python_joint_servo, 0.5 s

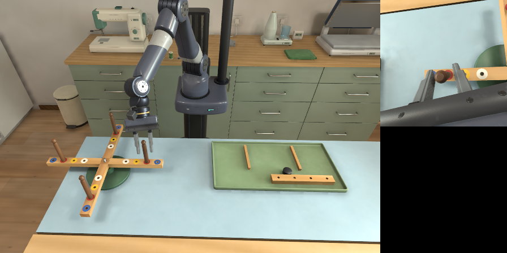R joints 23 38 81 28 39 -56, 612 -166 138, 50 11 -86, 23 -97 1, 35. Torso joints 511. Base. Camera 1226 27 766, -77 -4 -64, -4 100 -1
arm.servo_j([0.408, 0.664, 1.416, 0.495, 0.674, -0.975])
arm.gripper.move(0.035)
torso.move(0.511)
base.move(0.000, 0.000, 0.000)

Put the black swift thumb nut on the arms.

arm.servo_j([0.429, 0.490, 1.463, 0.417, 0.803, -0.892])
arm.gripper.move(0.040)
